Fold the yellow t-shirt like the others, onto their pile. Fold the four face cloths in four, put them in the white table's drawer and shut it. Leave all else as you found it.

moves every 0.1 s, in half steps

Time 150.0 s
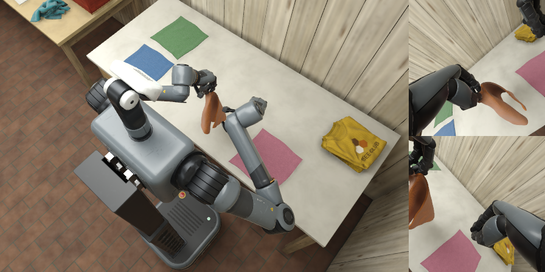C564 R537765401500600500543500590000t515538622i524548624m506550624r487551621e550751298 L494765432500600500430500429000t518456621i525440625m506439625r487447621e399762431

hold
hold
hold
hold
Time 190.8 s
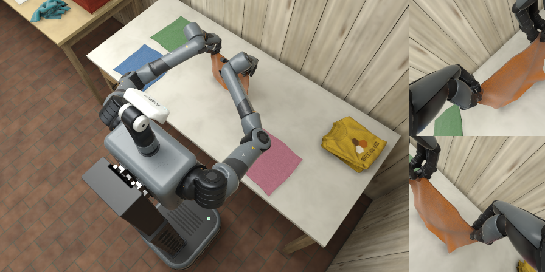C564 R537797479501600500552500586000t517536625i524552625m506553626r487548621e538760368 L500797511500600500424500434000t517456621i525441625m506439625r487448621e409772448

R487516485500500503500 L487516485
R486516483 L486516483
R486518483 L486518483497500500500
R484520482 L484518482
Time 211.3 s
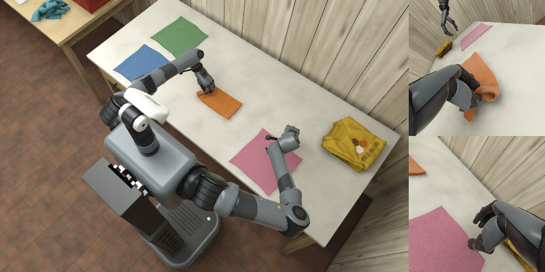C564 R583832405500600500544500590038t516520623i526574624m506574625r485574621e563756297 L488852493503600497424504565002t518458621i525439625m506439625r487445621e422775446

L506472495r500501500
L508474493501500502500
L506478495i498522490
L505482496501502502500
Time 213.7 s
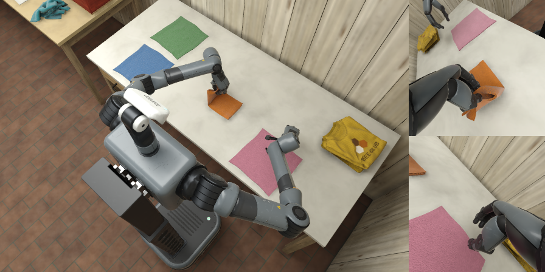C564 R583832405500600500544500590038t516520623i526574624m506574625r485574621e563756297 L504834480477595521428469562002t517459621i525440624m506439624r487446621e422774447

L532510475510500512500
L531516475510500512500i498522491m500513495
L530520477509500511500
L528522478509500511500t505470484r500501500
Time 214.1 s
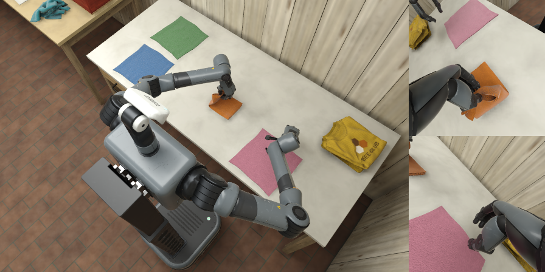C564 R583832405500600500544500590038t516520623i526574624m506574625r485574621e563756297 L511837475468591527431458559002t517459622i525441625m506440625r487446621e430774445

L525522481509502511500i498522490m500513494
L522522483507502508500t505469483
L519524486505500506500r500501500
L517522486505500506500
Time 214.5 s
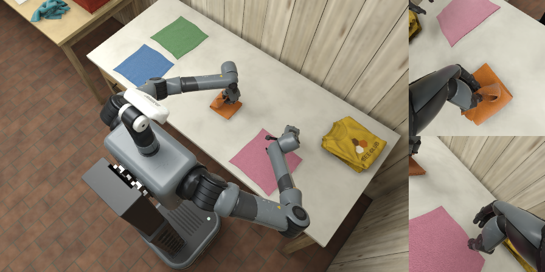C564 R583832405500600500544500590038t516520623i526574624m506574625r485574621e563756297 L515842471463587532434451557002t517460622i525441625m506440625r487447621e438774442

L515522487504500505500
L514522488504500505500
L511520491
L510518494504500502500
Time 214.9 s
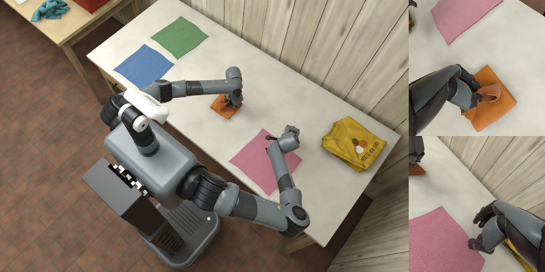C564 R583832405500600500544500590038t516520623i526574624m506574625r485574621e563756297 L518846469460585534436447556002t517460622i525441625m506440625r487447621e443774439

L509518495504500502500
hold
hold
hold
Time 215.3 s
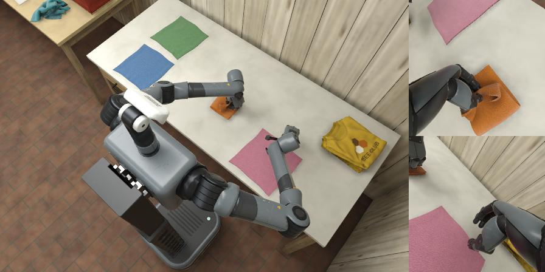C564 R583832405500600500544500590038t516520623i526574624m506574625r485574621e563756297 L520848468459584536436446555002t517460622i525441625m506440625r487447621e445775438

hold
hold
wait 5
L503502497t504472486i498519492m500511495r500499500
L506502495t502486495i499510496m500506498r500496500
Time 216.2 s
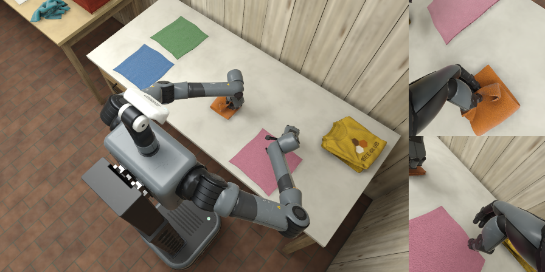C564 R583832405500600500544500590038t516520623i526574624m506574625r485574621e563756297 L520849468459584536436446555002t517460622i525441625m506440625r487447621e445775438

L511500491495500494500t500507501i500496500m500496500r499492500
L515498487488500486500t500507502i500498500m500499500
L518498481482500479500t499514502i501493500m500494500r499491500
L523500477479500476500t500519501i501487500m500489500r499487500
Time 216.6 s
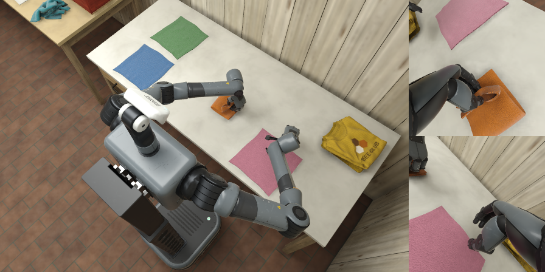C564 R583832405500600500544500590038t516520623i526574624m506574625r485574621e563756297 L523849465467590529432456559013t517467624i525438625m506437625r486439621e444776438

L529502475478500474500t500515500i501488500r499488500
L530504474478500474500t500507500i501493500
L533502474478500474500r500496500
L532498472479498476500t500499500
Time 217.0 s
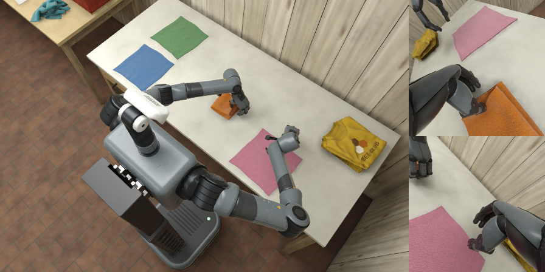C564 R583832405500600500544500590038t516520623i526574624m506574625r485574621e563756297 L530849459485598513426480564037t517481624i526427625m506427625r485427621e443778436

L527490474482492479500
L523480472486484481500
L518464469490476485500e460522500
L514456467493470492500
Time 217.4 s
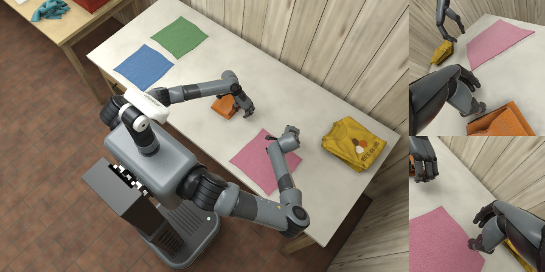C564 R583832405500600500544500590038t516520623i526574624m506574625r485574621e563756297 L536846453497600502419496559037t517480624i526427625m506427625r485426621e438782435

L512456468497468497500
L510466475499470498500
L507480486500480500500
hold
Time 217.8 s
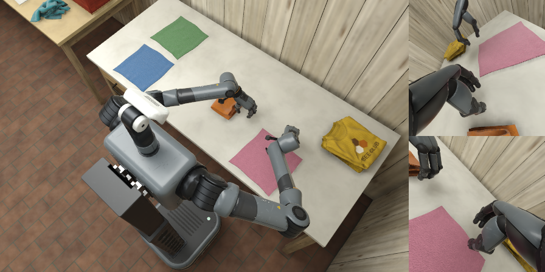C564 R583832405500600500544500590038t516520623i526574624m506574625r485574621e563756297 L538838447499600500408500539036t517480624i526427625m506427625r485426621e432785434

hold
hold
hold
hold
L502498499
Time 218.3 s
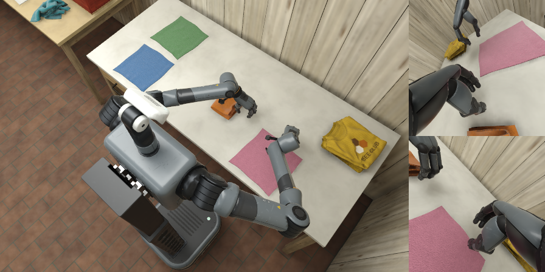C564 R583832405500600500544500590038t516520623i526574624m506574625r485574621e563756297 L538838447499600500408499538036t517480624i526427625m506427625r485426621e432785434

hold
hold
hold
R505502493502502499500 L508500493500492500500
R511504488t500501500i500499500m500499500r500499500 L518500487500486500500t500499500i500501500r500501500
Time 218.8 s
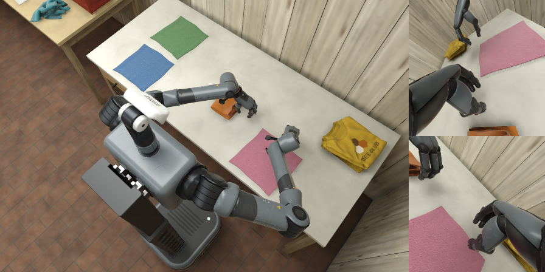C564 R583832405500600500544500590038t516520623i526574624m506574625r485574621e562757297 L539838447499600500407499536036t517480624i526427625m506427625r485426621e433785433

R517506483500504500500t501504500 L524500482500480500500
R518508481500506500500t500501500 L525500481500478500500
R518510481500506500500t500503500i500499500m500499500 L529502475502474499500
R519512479500504500500t500499500i500501500 L530504477502472499500m500501500
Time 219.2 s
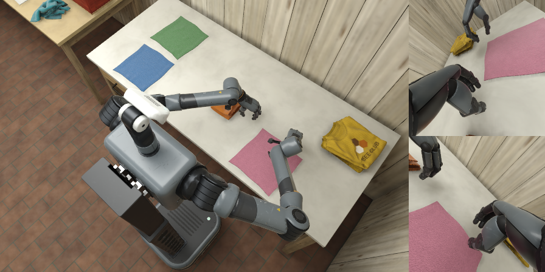C564 R587834401500600500547500588035t517522623i526573624m506573625r485573621e562756295 L545838442499600500402499520035t517479624i526428625m506427625r485427621e435788429

R519512479500506500500i500500501 L531504475500470500500
R521514479500506500500i500501500 L530506474500468500500e517506480
R521516479500506500500t500503500i500498500m500499500 L532506472502466499500e517502486
R520518480500506500500t500501500r500499500 L533506474502464499500t500499500m500501500r500501500e519500489
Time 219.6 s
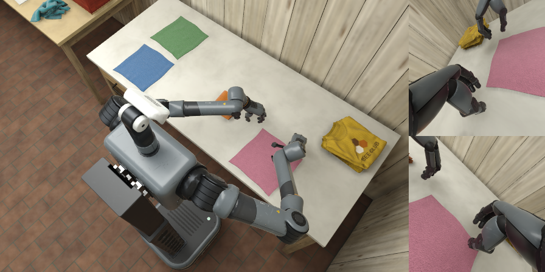C564 R591837396500600500551500586035t517522623i526573625m506572625r485573621e561757293 L551839437499600500400499496035t517479624i526428625m506428625r485427621e439789425

R517518483500508500500t500503500i500497500 L530508474502464499500i500501500e522498486
R515520484500508500500t500499500i500499500 L527508474502466499500e524496485
R514520485500506500500 L526510475502466499500e527494485
R511522485500506500500t500499500r500499500 L524516476500466500500t500499500e528496484
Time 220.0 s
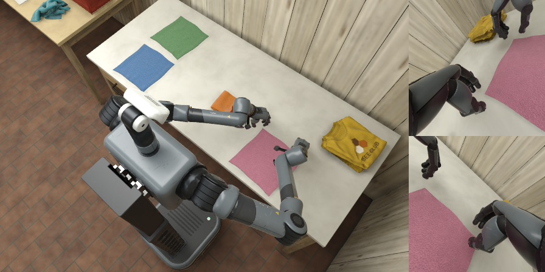C564 R595841393500600500555500583032t517523623i526571625m506571625r485572621e560758292 L558841431500600500404500471033t517478624i526428625m506429625r485428621e444788422

R509522489500506500500 L521520479499468498500e527500476
R508522491500504500500t500499500 L520520480500470500500m500501500r500501500
R509518492500504500500t500503500i500498500m500499500 L515522481500474500500i500501500
R506518492500504500500t500501500i500500501 L512522484502476499500
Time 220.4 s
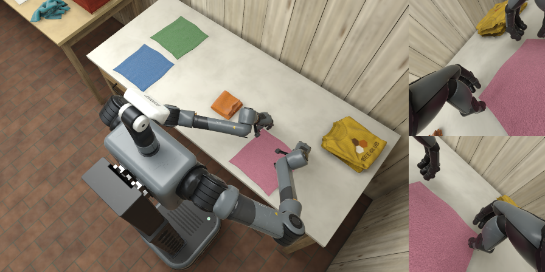C564 R597846391500600500558500581032t517522623i526570625m506571625r485571621e559761291 L562845427500600500413500450032t517478624i526429625m506429625r485429621e451788415

R503518495500504500500t500503500i500499500 L509520486500478500500
R502514496t500499500i500501500 L508516488500482500500e519492486
R502508499500502500500 L505508493
hold
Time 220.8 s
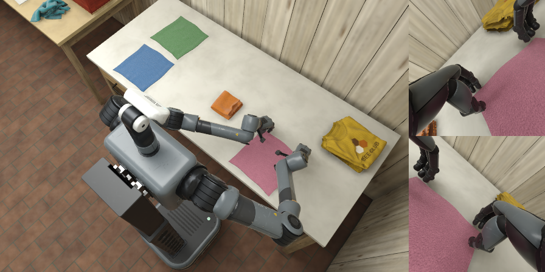C564 R597849390500600500560500580031t517523623i526570625m506571624r485571621e558763292 L564849424500600500420500440032t517478624i526429625m506430625r485429621e454787412

L500500500500500500500
hold
hold
R500508500 L500508500
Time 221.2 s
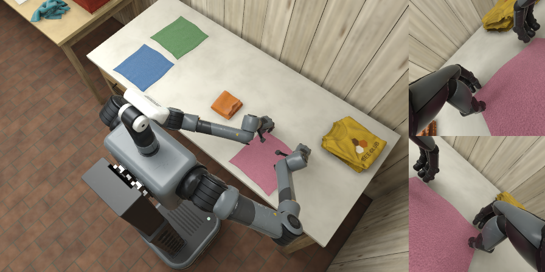C564 R597849390500600500560500580032t517523623i526571625m506571624r485571621e558763292 L564849424500600500420500440032t517478624i526429625m506430625r485429621e454787412

R500516500 L500516500e504496505
R497520500 L500520500e507492508
R500518500499500498500 L501520502e507492505
R500512500 L501512502
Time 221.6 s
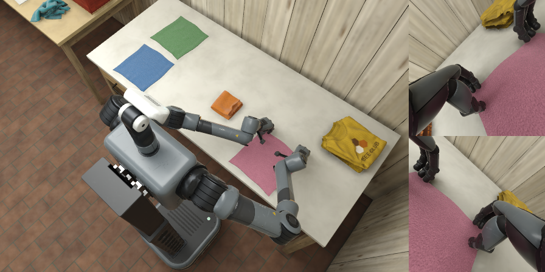C564 R597852390500600500560500580032t517523623i526571625m506570624r485571621e557765293 L564853424500600500420500440031t517478624i526429625m506430625r485429621e456786412

hold
hold
hold
L498502501
R500504500 L500504500
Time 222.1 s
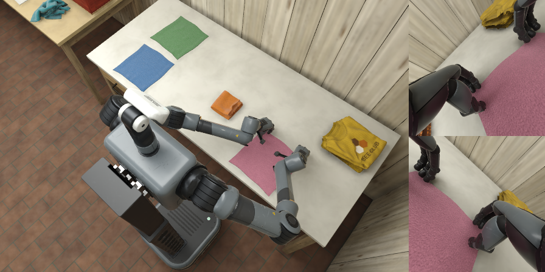C564 R597853390500600500560500580032t517523623i526571625m506570624r485571621e557766293 L564853425500600500420500440031t517478624i526429625m506430625r485429621e456786412

R500508500 L500506500
R499508498 L500508500
R500506500 Lm500499500
R500506500
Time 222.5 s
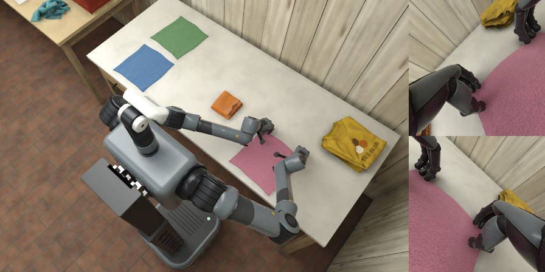C564 R597854390500600500560500580032t517523623i526571625m506570624r485571621e556767294 L564854425500600500420500440031t517478624i526430625m506430625r485429621e456785412

R501506502
Li500499500
R500504500 Lt500499499
Rm500501500
Rt500500501 Lm500499500
R499504498r500496500 L497506500t500499500r500504500
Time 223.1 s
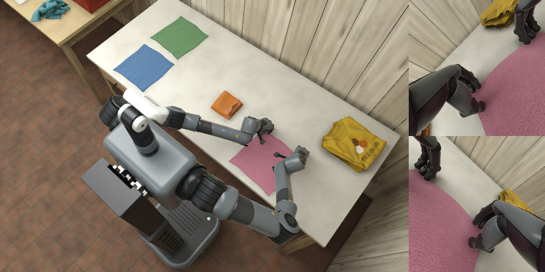C564 R597855390501600500560500580032t517523624i526570625m506571624r485571621e556767294 L564854425500600500420500440031t517478623i526429624m506429624r485429621e456785412

R497506497t501509499i500494499m500497500r501494500 L495506497t501489498i500505499m500503499r501506500
R496508493t502522494i499487497m500493498r501494500 L493508495t502477494i499513497m500507498
R495508491t504534487i498480494m500489497r500496500 L493508495t504466488i498520494m500511497
R496506493t504532486i498481494m500489497r500496500 L492506497t503471487i499518494m500510497r500502500
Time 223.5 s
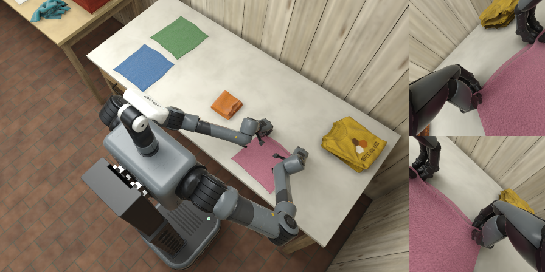C564 R596856389500600500560500580002t518543618i525560622m506562622r486564621e556767293 L563854423501600500420500440002t518457618i525439622m506437622r486435621e455786412

R496504493t503520491m500491498r500496500 L492506497t502481491i499513495m500509498r500503500
R495506491t503519491i499485495m500493499r500496500 L492506497t502481491i499515495r500504500
R496506490t503519491i499483494m500493498r500496500 L490506498m500507499r500504500
R496508490t503520489i498481493m500492497r500496500 L489508496t503480490i499517494m500508498r500504500
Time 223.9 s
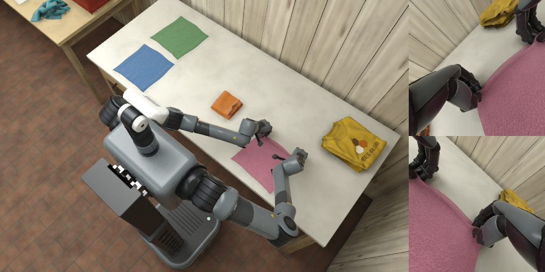C564 R595855388501600501560499580000t518545619i525560623m506560623r486560621e555768291 L562854422501600500420501440001t519456619i525439623m506439622r486439621e453787412

R496510490t503521489m500491497r500496500 L490510498t503479490i498519494m500509498r500504500
R495510488i498480492 L490510498t503478489m500509497
R495510488t503522488m500491497r500498500 L490510498i498520493r500502500
R496510490t504523488i498480492m500491497r500498500 L490510498t503476488i498521492m500510497r500503500
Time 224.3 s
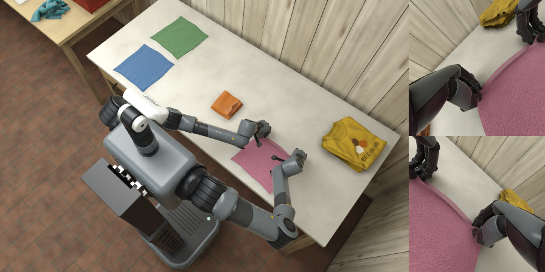C564 R594855387501600501560499580000t518544619i525560624m506559623r487556621e555768290 L561854421501600500420501440000t519456620i525439624m506441623r486442621e452788412

Lt503476487
Rt504524488i498479492m500490497r500498500 Lt503475487i498522491m500510496
Rm500490496 Lr500502500
Rt504525487i498478491
Rm500489495r500498500 Lm500510495
Rt504526486i498477490 Lm500510496
Lt503474486
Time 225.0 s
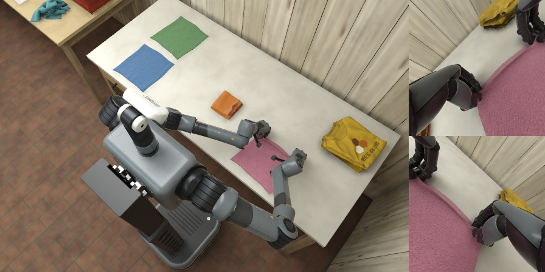C564 R594855386501600501560499580000t518544620i525559625m506558624r487553621e555767290 L561854421501600500420501440000t518456620i525439624m506442624r487446621e452789412

hold
R499506490 L494504500501498502500i498523491
R496494490500500497500 L493494498503498500500m500511495
R495480488502500496500m500488495 L492480497504500499500r500501500
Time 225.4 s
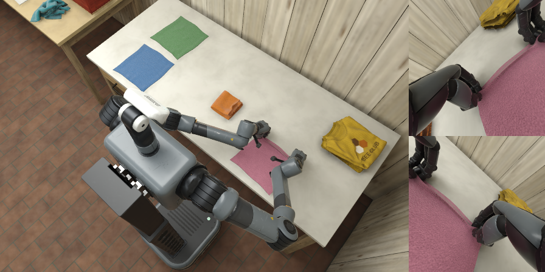C564 R593854385502600502560498580000t518544620i525559625m506558624r487552621e554767288 L560853421502600501420502440000t518457620i525439625m506442624r487446621e451789412

R492468488503500495500r500499500 L488468495506500498500t503473485i498524490m500511495
R490460485505502493500 L485462489506500495500
R486458483508502493500t504527485 L483460486508498493500r500501500
R484458479508500493500i498477490 L481458485509498492500m500511495
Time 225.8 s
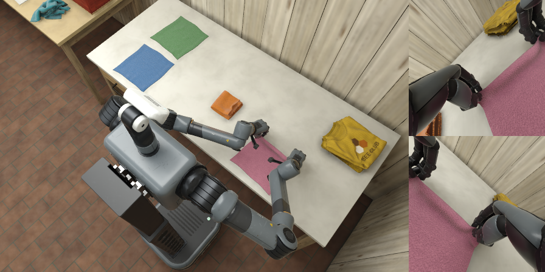C564 R590846383506600506560492579000t518544620i525559625m506557624r487552621e553764282 L557844418506600506421509439000t518457620i525439625m506443624r487447621e446791414

R481458475508500491500 L477458480509500492500
R475458471509500489500 L473460475509500492500
R471462467509500489500i498476490 L469464471509500492500
R467466462509500489500e469482450 L465468469511500491500e467512505
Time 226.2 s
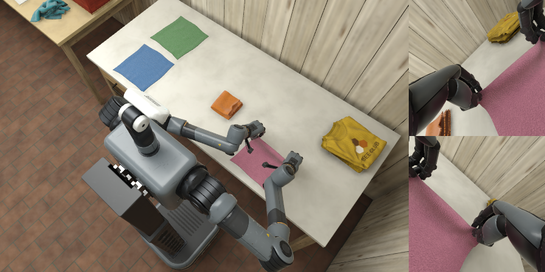C564 R586838378512599512559483579000t518544620i525559625m506557624r487552621e547761271 L552837414512599512422517440000t518457620i525439625m506443624r487448621e439795414

R466472461509500489500 L464474468511500491500e467510505
R463482461509500489500t504528485i498476489m500488495r500499500 L461484465511500491500
R462492459509500489500 L460492463512500490500
R462502456511500488500 L460502463512500490500
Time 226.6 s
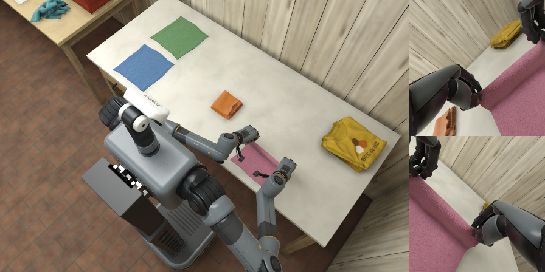C564 R577834369520596520557472577000t517544621i525559625m506557625r487551621e538761261 L544832405521596521424529442000t518457620i525439625m506443624r487448621e431797414

R462508456511500488500t504529484m500488494r500499500 L461510465511500491500
R465516459509502489500 L463518466511500491500
R467524462509502489500e394548476 L465526469511500491500
R471534464509500489500e376558488 L468534472511500491500
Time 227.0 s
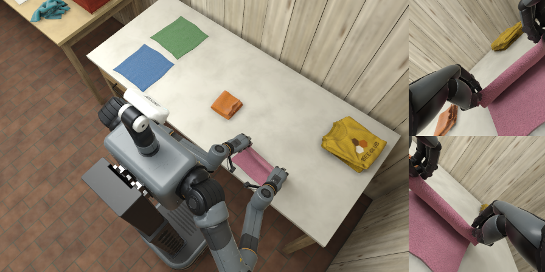C564 R569837362528592528554461574000t517544621i525559625m506557625r487550621e517769253 L536836398528592528426539445000t518457620i525439625m506443624r487448621e424800412

R474538467509500489500i498475489e355566510 L471538475509500492500
R477540470508500491500 L474540480509500492500
R479544470506502492500 L480542483509500492500
R483544475506502492500e343564597 L483542486508500493500e496502498
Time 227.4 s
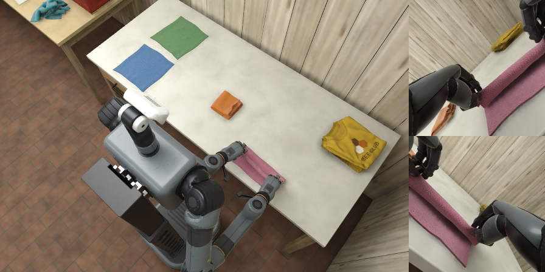C564 R564845357534588534552453571000t517544621i525559626m506556625r487550621e484784261 L532844393533588534429547448000t518456620i525439625m506443624r487448621e421801409

R486544481506502495500e383544597 L485540492508500493500
R491538487506500495500e425528581 L489536496508500493500
R494536487505500493500e450518565 L493536495506500495500
R496524490503502495500e472510538 L495528497
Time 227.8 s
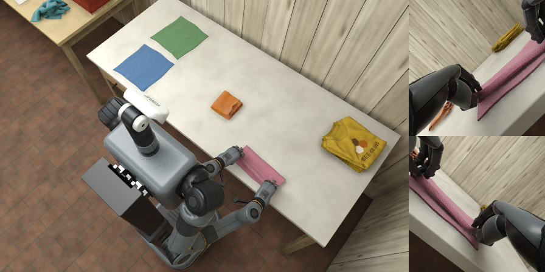C564 R562852355537585538549447569000t517544621i525559626m506557625r487550621e465791278 L530851392537585538432553450000t518456620i525439625m506443624r487448621e421801409

R499512493 L497514500
hold
L501506504501500502500
L501506504
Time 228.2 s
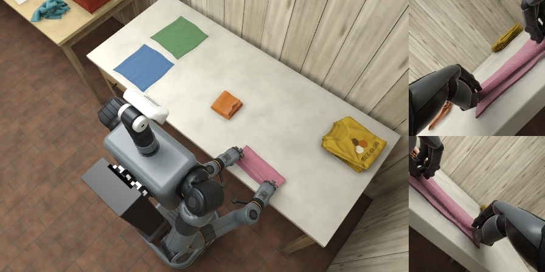C564 R562853355538584538549447569000t517544621i525559626m506557625r487550621e464792280 L529851392538584539432553450000t518456620i525439625m506443624r487448621e421802408

hold
R505494496 L501498504
R506482498e515490468 L501486504498500501500
R506472500498500501500e526484454 L502476506
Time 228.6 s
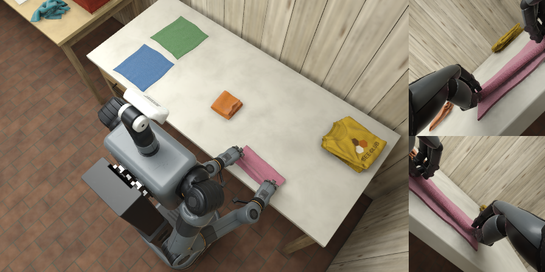C564 R562850355538585538549447569000t517544621i525559626m506556625r487550621e465791278 L529849392537585538431553450000t518456620i525439625m506443624r487448621e421802409

R507468502497500503500e530482453 L505470506498500504500
R508468503497500503500 L508472506498500504500
R509472508497500503500 L509476511497500503500
R513480512497500503500 L513484515497500503500
